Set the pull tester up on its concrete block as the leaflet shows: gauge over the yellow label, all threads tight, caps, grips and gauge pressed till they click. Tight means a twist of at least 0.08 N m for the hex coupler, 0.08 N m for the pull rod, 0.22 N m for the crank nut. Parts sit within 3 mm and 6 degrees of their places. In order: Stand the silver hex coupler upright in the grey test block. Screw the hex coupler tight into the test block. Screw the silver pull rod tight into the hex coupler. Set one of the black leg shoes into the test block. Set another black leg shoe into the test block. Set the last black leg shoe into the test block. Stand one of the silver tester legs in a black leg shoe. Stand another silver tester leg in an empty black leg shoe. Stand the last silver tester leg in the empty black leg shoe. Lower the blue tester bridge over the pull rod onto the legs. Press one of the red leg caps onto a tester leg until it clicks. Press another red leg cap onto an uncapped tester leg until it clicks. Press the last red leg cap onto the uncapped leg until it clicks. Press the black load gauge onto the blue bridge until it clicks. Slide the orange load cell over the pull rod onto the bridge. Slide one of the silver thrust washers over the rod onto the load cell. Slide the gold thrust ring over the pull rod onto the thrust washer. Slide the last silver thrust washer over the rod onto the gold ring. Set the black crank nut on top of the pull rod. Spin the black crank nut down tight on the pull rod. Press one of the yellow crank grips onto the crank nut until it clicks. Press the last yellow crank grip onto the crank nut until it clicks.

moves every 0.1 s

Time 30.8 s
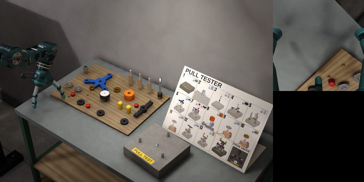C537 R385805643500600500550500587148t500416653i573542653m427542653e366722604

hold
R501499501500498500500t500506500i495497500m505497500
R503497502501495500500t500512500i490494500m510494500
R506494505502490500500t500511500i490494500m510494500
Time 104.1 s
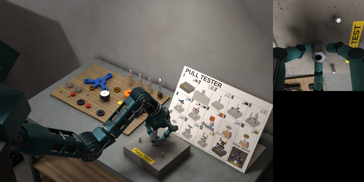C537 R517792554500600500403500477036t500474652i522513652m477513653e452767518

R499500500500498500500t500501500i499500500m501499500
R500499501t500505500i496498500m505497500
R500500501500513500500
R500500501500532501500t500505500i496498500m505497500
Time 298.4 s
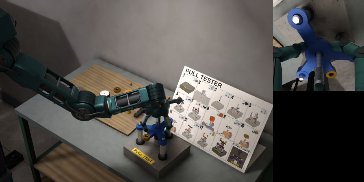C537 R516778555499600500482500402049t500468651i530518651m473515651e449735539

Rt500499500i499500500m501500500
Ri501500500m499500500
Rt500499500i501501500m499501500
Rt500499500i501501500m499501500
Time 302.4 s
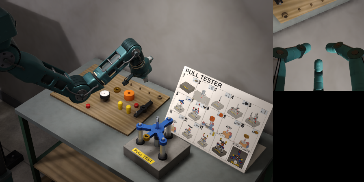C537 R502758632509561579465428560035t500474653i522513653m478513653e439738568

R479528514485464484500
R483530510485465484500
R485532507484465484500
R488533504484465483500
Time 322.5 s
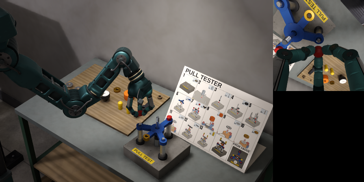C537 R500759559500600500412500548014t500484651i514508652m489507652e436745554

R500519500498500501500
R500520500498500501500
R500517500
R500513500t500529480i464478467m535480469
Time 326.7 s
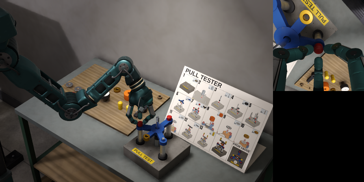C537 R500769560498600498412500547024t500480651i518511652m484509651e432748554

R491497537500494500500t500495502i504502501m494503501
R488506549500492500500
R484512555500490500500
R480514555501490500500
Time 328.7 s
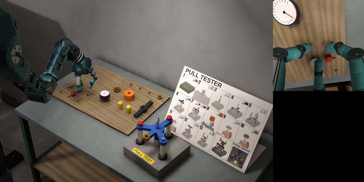C537 R430794648501600499402501480034t500474653i522513653m478513652e396751582

R459511516501492501500
R469508511500494501500
R482505506
R492502502
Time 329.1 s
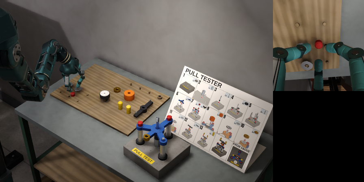C537 R416798653500600499404500471034t500474653i522513653m478513652e391751584

R499500500501500500500
hold
hold
R500506500
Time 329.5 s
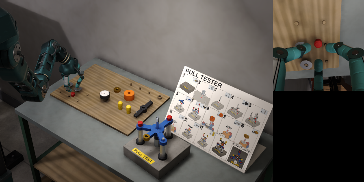C537 R416798653500600500404500471034t500474653i522513653m478513652e391751583

R501512500500501500500
R501518501500502500500
R501519501500503500500
R500518501
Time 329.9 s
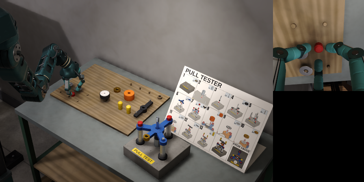C537 R416804653500600500404500474034t500474653i522513653m478513652e391751583

R500514500
R500508499
hold
R500500500
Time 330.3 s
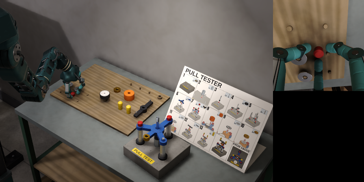C537 R416808653500600500403500474034t500474653i522513653m478513652e391751583

Rt500503500i497499500m502499500
Rt500506500i496497500m504498500
hold
Rt500506500i495497500m504498500
Rt500505500i495497500m504498500
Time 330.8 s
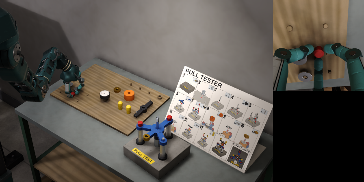C537 R416808653500600500403500474025t500480653i518511653m481511652e391751583

Rt500505500i495497500m504498500
Rt500505500i495497500m504498500
Rt500506497i493496496m507496496
Rt500518490i477487485m522487486
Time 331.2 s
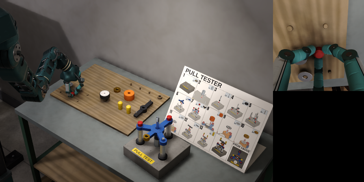C537 R416808653500600500403500474017t500485653i515508653m484509653e391751583

Rt500528481i466480471m534480472
Rt500531478i463478465m537479467
Rt500529480i463479467
Rm537479468
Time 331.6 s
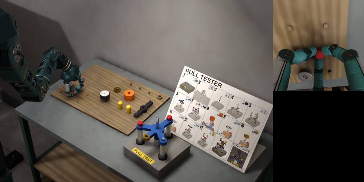C537 R416808653500600500403500474013t500487651i513508652m485508651e391751583

hold
hold
R500491500
R501480501
R501468504500499500500
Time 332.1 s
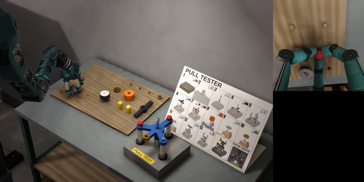C537 R416804654500600500403500474013t500487651i513508652m485508651e391751584

R502460507500498500500
R503451512500497500500
R504445515500496500500
R505442517500496500500
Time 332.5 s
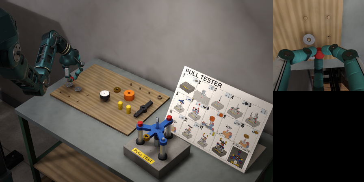C537 R417785658500600501405500470013t500487651i513508652m485508651e392747590

R505441517499495500500
R505441517499495500500
R507441516500496500500
R515444512
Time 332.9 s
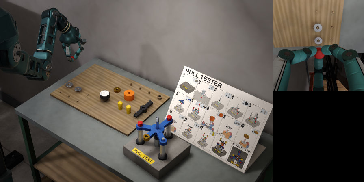C537 R419760665500600500407500464013t500487651i513508652m485508651e394736602

R526449508500501501500t500528481i463480467m537480468
R540463499499506501500i463480467m537480468
R551479489499510500500i463480467m537480468
R557491480500512500500i463480467m537480468
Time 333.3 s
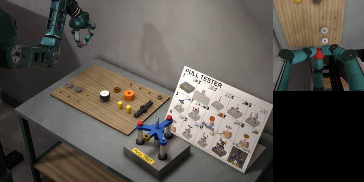C537 R435744665500600499404500471013t500487651i513508652m485508651e404725609

R557497475501513500500i463480467m537480468
R555500472500513500500i463480467m537480468
R553500470500513499500i462480467m537480468
R551500467500513499500i462480467m537480468
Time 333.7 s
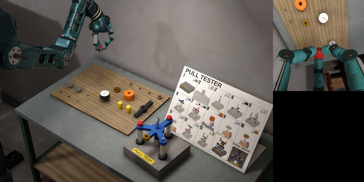C537 R458743654499600500401499489013t500487651i513508652m485508651e417724604

R550500465500513499500i462480467m537480468
R549500462500513500500i462480467m537480468
R547500460500513500500i462480467m538480468
R545500457500513500500i462480467m538480468
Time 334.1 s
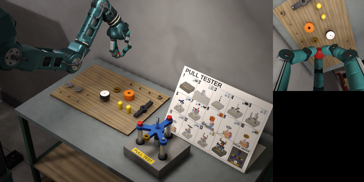C537 R479743638499600500400499508013t500487651i513508652m485508651e429724597

R542500456499513499500i462480467m538480468
R540500454499513499500i462481466m538480467
R538500453500513500500i462481466m538480467
R536500450500513500500i462481467m538480468
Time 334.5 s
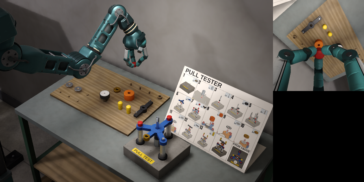C537 R494743622500600500403500525013t500487651i513508652m485508651e439724588

R533500449500513500500i462481467m538480468
R530500447499513499500i462481467m538480468
R528499446499513499500i462481466m538480467
R525499444500513500500i462481466m538480467
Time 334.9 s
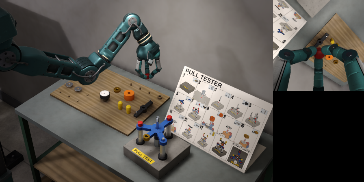C537 R509743597500600500411500545013t500487651i513508652m485508651e447724577

R523500443500513500500i462481466m538480467
R520500442500513500500t500527482i462481467m538480468
R518500441499513500500i462481467m538481468
R515500441499513500500i462481466m538481467
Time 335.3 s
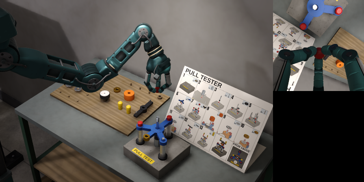C537 R518743572499600500421499561013t500487651i513508652m485508651e454723565

R512501440499513500500i462481466m538481467
R508503440500513499500i462481466m538481467
R506508442500514499500i462481467m538481468
R503522452500516500500i462481467m538481468
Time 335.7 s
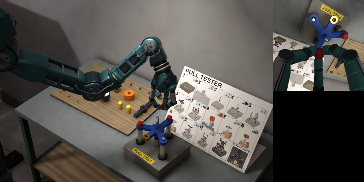C537 R522744550500600501432500574013t500487651i513508652m485508651e457724551

R501534465499517500500i462481466m538481467
R500535482499514500500i462481466m538481467
R500527494499509500500i462482466m538481467
R500514500i461482466m538481467
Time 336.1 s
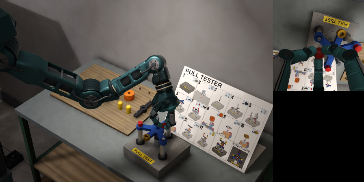C537 R523757538500600500450499586013t500487651i513508652m485508651e455727547

Ri461482466m538481467
Ri461482466m538481467
Ri461482466m538481467
R500501500i461482466m538481467
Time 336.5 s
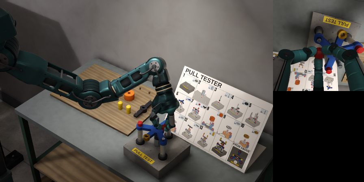C537 R523759538500600500451500587013t500487651i513508652m485508651e454728547

R499509500499500501500i461482466m538481467
R498518499i461482466m538481467
R498521498499500502500i461482466m538481467
R499519498i461482466m538481467
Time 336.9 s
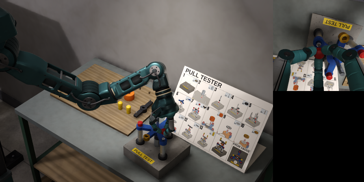C537 R522765537498600499451500587013t500487651i513508652m485508651e453730547

R499517498i461482466m539481467
R500515499i461482466m539481467
R500512500i461482466m539481467
R500511501i461482466m539481467
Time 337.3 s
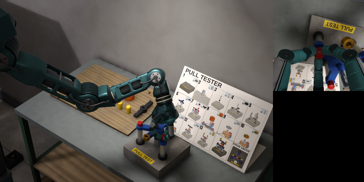C537 R522771537497600499451500587013t500487651i513508652m485508651e452731546

Ri461482466m539481467
R500503500i461482466m539481467
Rt500527483i461482466m539481467
Ri461482466m539481467
Ri461482466m539481467
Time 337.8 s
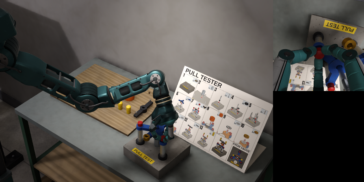C537 R522773537498600499451500587013t500487651i513508651m485508651e451732547

R500504500i461482466m539481466
R500506500i461482466m539481466
R500508500i461482466m539481466
R500510500t500526483i461482467m538481468
R500513500i461482467m538482468
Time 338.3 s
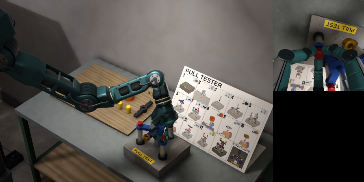C537 R522773537499600499451501587013t500487651i513508651m485508651e451732546

R500515500i461482467m538482468
R500516500t500529480i464479468m536479469
R500517500
hold
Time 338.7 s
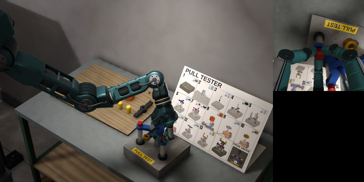C537 R522773537499600499451501587013t500488650i513508651m485508651e451732546

hold
R500512501
R499507501
R499503501
